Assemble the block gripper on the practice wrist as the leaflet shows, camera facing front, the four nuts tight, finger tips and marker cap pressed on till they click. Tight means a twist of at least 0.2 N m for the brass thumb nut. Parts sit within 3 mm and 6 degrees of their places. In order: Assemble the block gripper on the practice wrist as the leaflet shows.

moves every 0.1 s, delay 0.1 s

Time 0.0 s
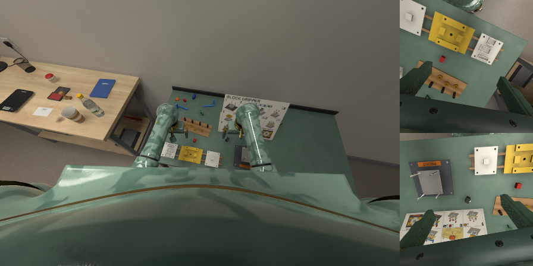C562 R547663321500600499400500504110e556611250 L469670328500600500400500504110e450610258 E502564

hold
Le495500501
Le488500503
L500499500e484500505
Le489500503
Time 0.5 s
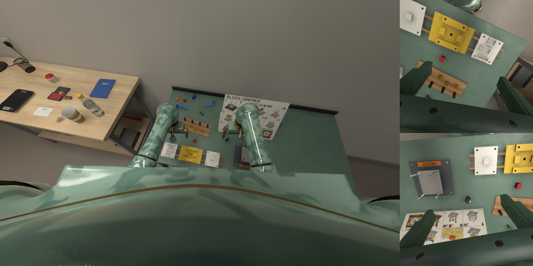C562 R547663321500600499400500504110e556611250 L469671328500600500400500504110e446610259 E502564

hold
hold
hold
B499498500
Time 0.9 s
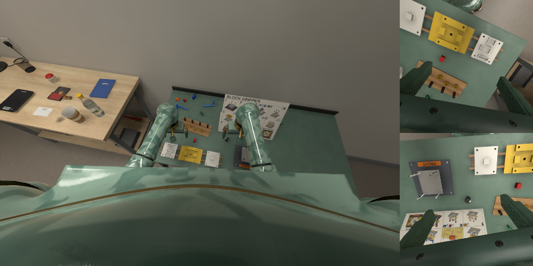C562 R547663321500600499400500504110e556611250 L469670328500600500400500504110e445610259 E502564

B498495500
B496490500
B494484500
B492479499
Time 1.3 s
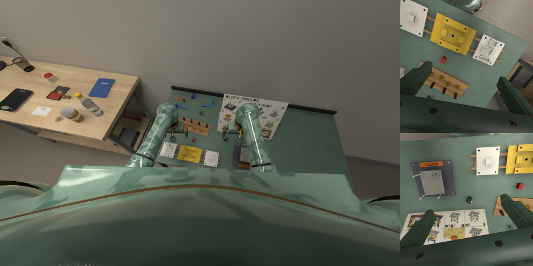C563 R547663321500600499400500504110e557611250 L469671327501600500400501504110e446610259 E502564

B491475499
B489471500
B487468500
B486465499
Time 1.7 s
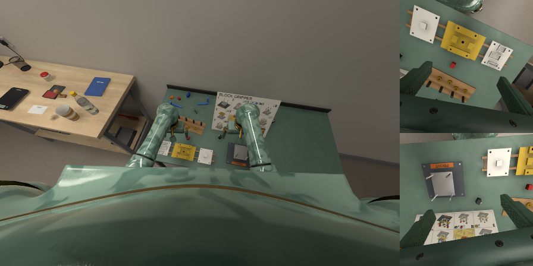C563 R547663321500600499400500504110e557611250 L469670327500600500400500504110e446610259 E502564

B485461499
B485460499
B484458499
L500500500 B484457499
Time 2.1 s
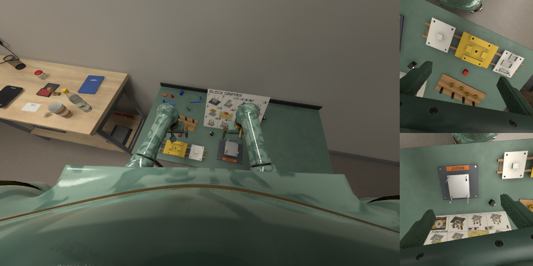C563 R547663321500600499400500504110e557611250 L469670328500600500400500504110e445610259 E502564

R500499499 B484458500
B484459500
B485460499
B485462499
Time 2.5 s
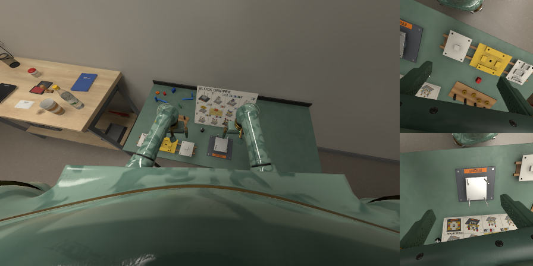C562 R547663321500600499400500504110e556611251 L469670328500600500400500504110e445610260 E502564

B486464499
B487467499
B489470499
B490474500
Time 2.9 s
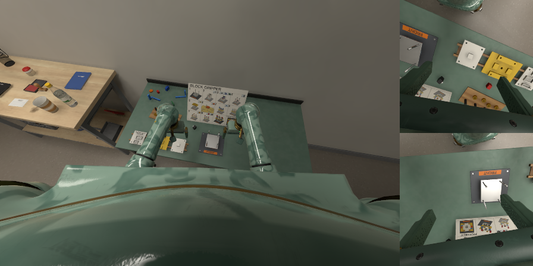C562 R547663321500600499400500504110e556611251 L468670328500600500400500504110e445610259 E502564

B492480500
B494484500
B496489500
B498494500
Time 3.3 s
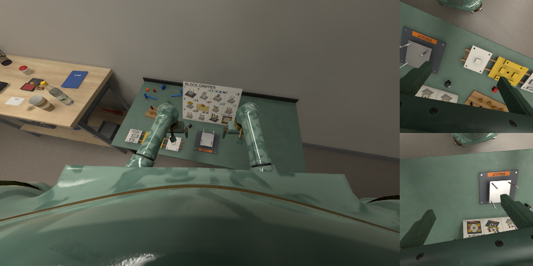C562 R547663321500600499400500504110e555611251 L468670328500600500400500504110e444610260 E502564

hold
hold
hold
hold
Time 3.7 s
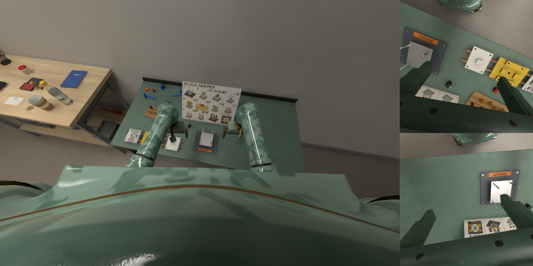C563 R547663321500600499400500504110e557611250 L469671327500600500400500504110e446610259 E502564

hold
hold
L500497503501501500500
L500492510502503499500
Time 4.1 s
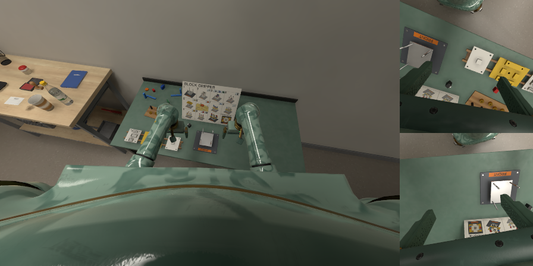C562 R547663321500600499400500504110e556611250 L469670328500600500400500505110e445610260 E502564

L501484519504506499500e492496513
L503475527506509499500e487494520
L503466535508513499500e484491525
L504458540510516499500e481487530
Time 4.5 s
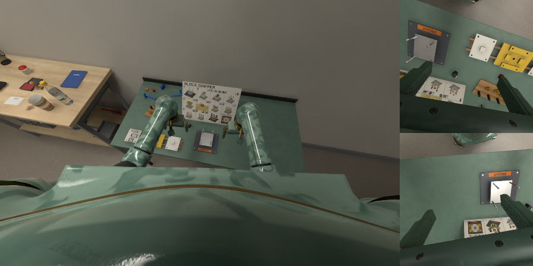C562 R547663321500600499400500504110e556611250 L470660339502600508402501518110e441607267 E502564

L504450543511520500500e477482535
L502443542511522501500e473476538
L500439538511524502500e470471539
L498435534511526504500e467464540
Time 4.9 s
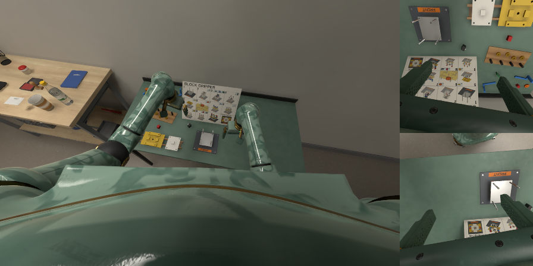C563 R547663321500600499400500504110e556611250 L471637357506597523412494548110e430598283 E502564

L494434528509527507500e465457539
L488435520507527509500e464451536
L482437513505527511500e462445530
L475441505502525513500e463442523
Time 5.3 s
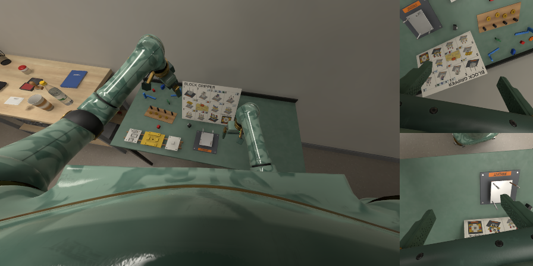C563 R547663321500600499400500504110e556611250 L466610366504595532440477576110e415577298 E502564

L467443499500523514500e462438516
L462448492497521513500e461439506
L457452485495518512500e462439498
L455457479493515511500e464443490
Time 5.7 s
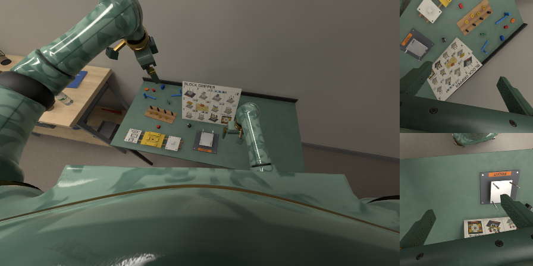C563 R547663321500600499400500504110e556611250 L450588363496595530471470591110e398552301 E502564

L455461474491512509500e467448484
L457466470490510506500e469454479
L459469467489508504500e471460473
L464474465489506501500e476466473
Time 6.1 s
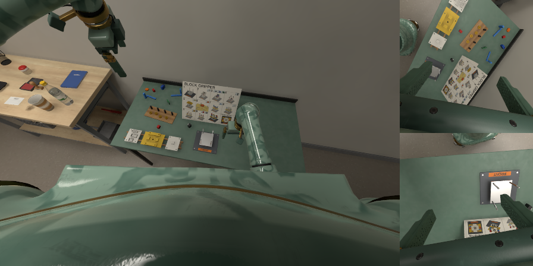C563 R547663321500600499400500504110e557611250 L432573351490598519489480597110e385532292 E502564

L470478465490505499500e478472471
L475482467491505497500e481480472
L481486470491504496500e485486476
L486489474492503496500e488490479
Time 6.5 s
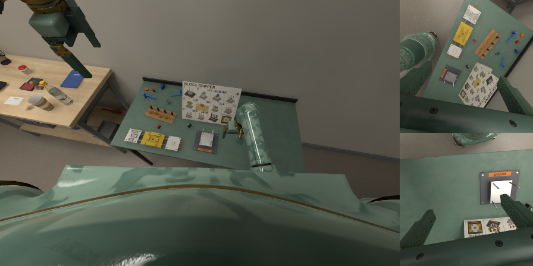C562 R547663321500600499400500504110e557611251 L420565338495600507496493600110e376523281 E502564

L490492479494502496500e491493483
L493494484496502497500e494496488
L496496489497502498500e496497492
L499498494
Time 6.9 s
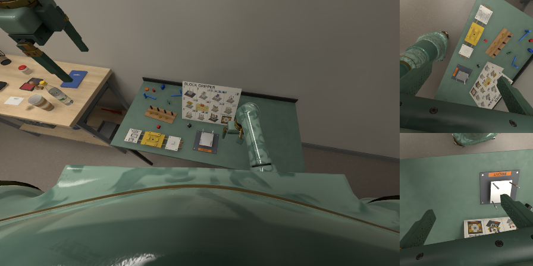C562 R547663321500600499400500504110e557611250 L417562330500600501499499600110e373521274 E502564

hold
hold
L500500500
hold
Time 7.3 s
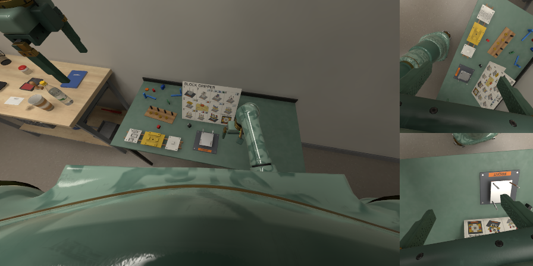C563 R547663321500600499400500504110e557611250 L417562330500600500499500600110e373521274 E502564

R500499500
R499496504501498500500
R498490513503495501500
R497482522506492501500e510497514
R495473531508489501500e516495520
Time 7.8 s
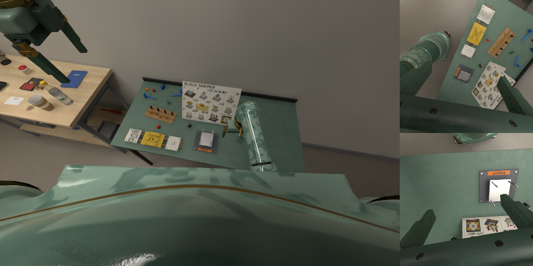C562 R547661324499600501400499500110e557611252 L417562330500600500499500600110e373521274 E502564

R494465536510485501500e519492526
R492457540511482500500e522488531
R491450541512479499500e525484536
R491446540512476498500e528479538
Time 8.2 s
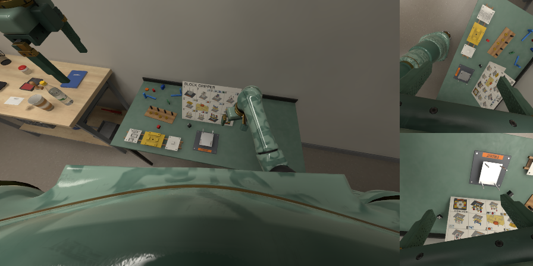C562 R543644341497599517403501476110e567605267 L417562330500600500499500600110e373521274 E502564

R493442537512473496500e532472540
R496440531511472494500e535465539
R499440524510472492500e537459538
R504442517507472490500e538453535
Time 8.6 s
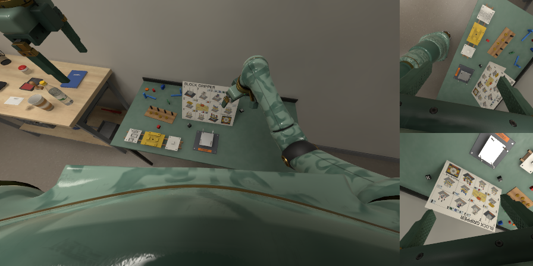C563 R541620356494595531421515441110e582591283 L417562330500600500499500600110e373521274 E502564

R512444510505472488500e539447531
R520449503502474486500e540442524
R527453497499477485500e540438517
R534457492496480486500e538437509
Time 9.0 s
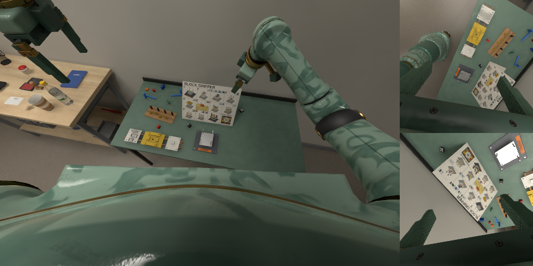C563 R547597360499593536454531417110e598567294 L417562330500600500499500600110e373521274 E502564

R540460486494483487500e537438500
R544463481492487488500e535443491
R546466476490490490500e532446485
R546469472489492493500e532449478
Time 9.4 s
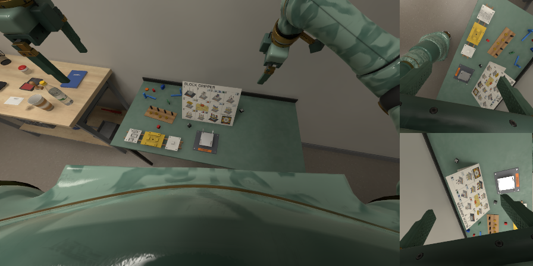C563 R564581354510595528480530407110e613543291 L417562330500600500499500600110e373521274 E502564

R543472469489494496500e528457474 Le500503501
R539475467489496499500e525463470
R533479467490498501500e521470471 Le500496499
R527483468490499503500e517479473
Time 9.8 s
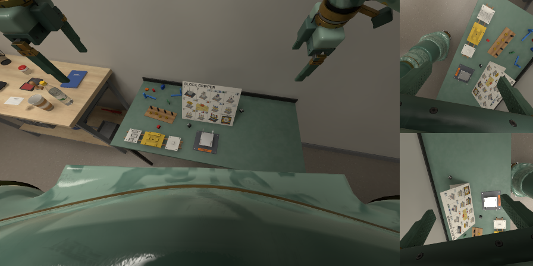C562 R579570342512598517489518402110e622529282 L417562330500600500499500600110e373521274 E502563

R521485470491499505500e515482473
R516489473493499505500e512487476
R512491477494499505500e510492479
R508493482495499505500e507494484
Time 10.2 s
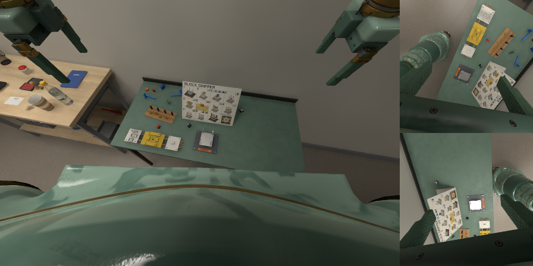C562 R590563329505600505490505401110e630521268 L417562330500600500499500600110e373521274 E502564

R505495487496499504500
R503497492
R501499496499500501500
hold
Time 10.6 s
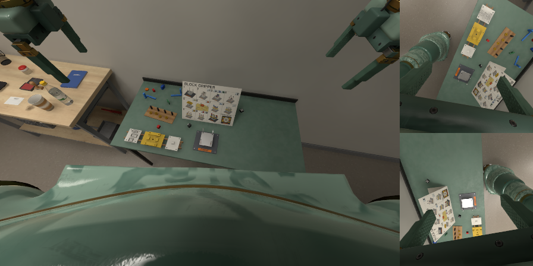C562 R592562324500600500491500400110e632521265 L417562330500600500499500600110e373521274 E502564

hold
hold
R500501500 L500501499
R500505500e500505501 L500505499e500507500
R500510500e500512501 L500509500e500513501
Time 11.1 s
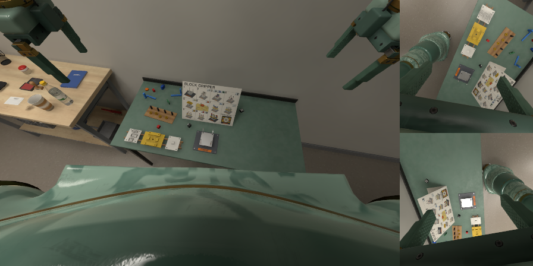C562 R592562324500600500491500400110e632521265 L417562330500600500499500600110e373521274 E502564

R500514499e500517501 L500514500e500518501
R500518499e500521501 L500518500e500521501
R500522500e500524501 L500522500e499524500
R500526500e501525501 L500526499e500526500
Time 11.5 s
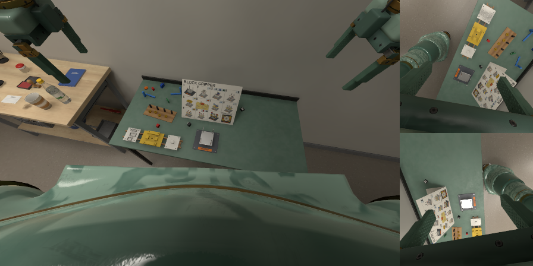C563 R592562323500600500491500400110e632523265 L417562330500600500499500600110e373523275 E502564

R500526499e501525500 L500526499e499525500
R500521499e500522500 L500521500e499522500
R500518500e500520501 L500518500e500520500
R500519500e500521501 L500520499e500521500
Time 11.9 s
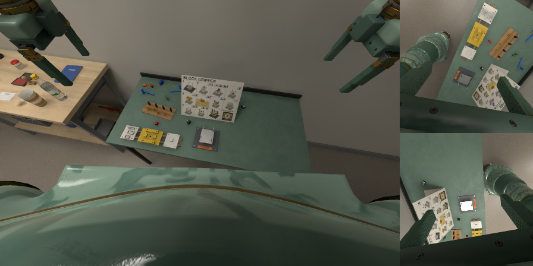C563 R592564323500600500491500400110e632524265 L417564330500600500499500600110e372524275 E502564

R500519499e500521500 L500520499e500521500
R500522499e500523500 L500522500e500523500
R500523500e500524501 L500522500e500524500
R500523500e500524501 L500523500e500524500
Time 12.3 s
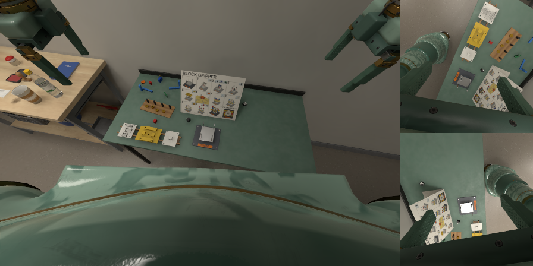C562 R592564323500600500491500400110e632525265 L417564330500600500499500600110e372525275 E502564

R500522500e500524501 L500522500e500524500
R500523499e500524501 L500523499e500525500
R500523499e500524501 L500523499e499525500
R500521499e500523501 L500521499e500523501
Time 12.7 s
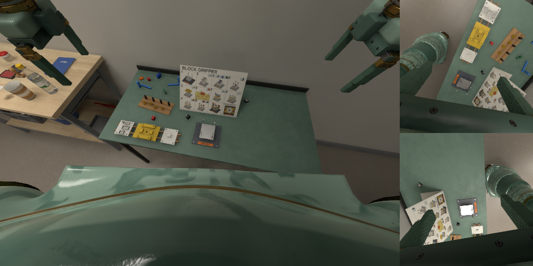C563 R592564323500600500491500400110e632525264 L417564329500600500499500600110e372525274 E502564

R500522500e500523501 L500521500e500523501
R500522500e500523501 L500522500e500523501
R500523500e500524501 L500523500e499524501
R500521500e500523501 L500521500e499522501
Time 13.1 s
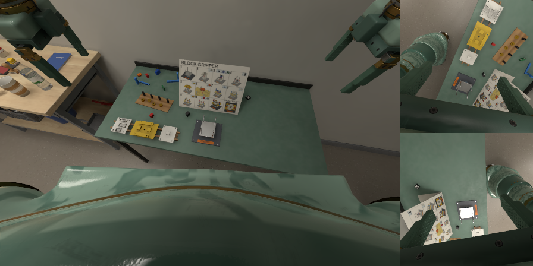C563 R592563322500600500491500400110e632525264 L417564329500600500499500600110e372526274 E502564

R500520499e500521501 L500520499e499521501
R500516499e500518501 L500517499e500518500
R500518499e500520501 L500518499e500520501
R500522500e500524501 L500521500e500524501
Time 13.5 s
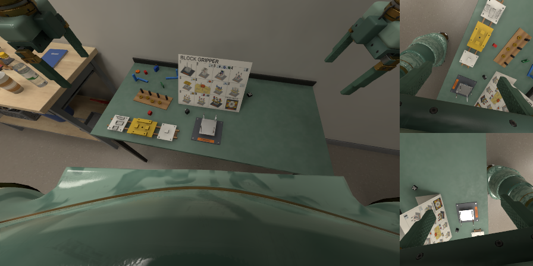C562 R592563322500600500491500400110e632526264 L417564328500600500499500600110e372526274 E502564

R500522500e500524502 L500522500e499524501
R500518500e500522502 L500519500e499522501
R500514499e500519502 L500514499e500519502
R500510499e500513501 L500509499e500514501
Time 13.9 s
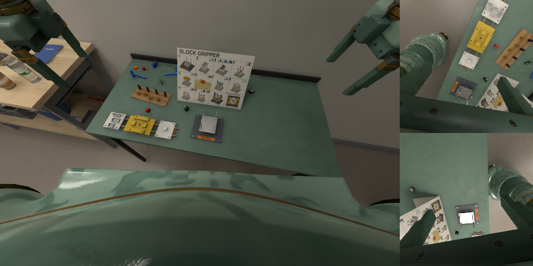C563 R592563320500600500491500400110e633526263 L417563327500600500499500600110e371526273 E502564

Re500507501 L500504499e499507499
hold
hold
hold
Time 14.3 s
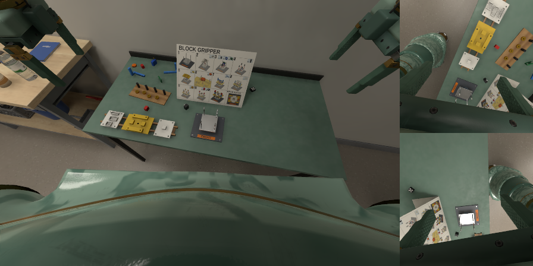C563 R592561320500600500491500400110e633525263 L417561326500600500499500600110e371525272 E502564

hold
hold
R500502499 L500502500
R500505499e500505500 L500505500e500506501
R500509500e500510501 L500509500e500511501
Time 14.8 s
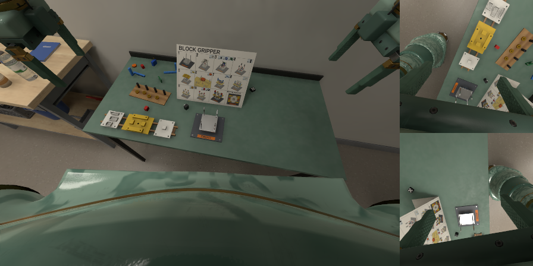C562 R592562320500600500491500400110e633525263 L417562326500600500499500600110e371526273 E502563

R500514500e500516502 L500514500e499516501
R500518500e501519502 L500518500e499520501
R500522500e501521501 L500522500e499521501
R500526500e501524501 L500526500e499524501
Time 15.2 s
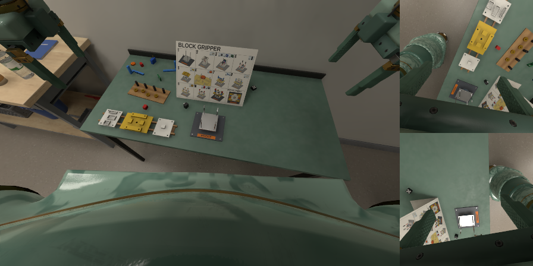C563 R591563319500600500491500400110e633527262 L417563325500600500499500600110e371527272 E502563

R501525500e501525502 L500525500e499525501
R500523500e501524502 L500523500e499524502
R500521500e501522502 L500521500e499523502
R500520500e501521502 L500520499e499521502
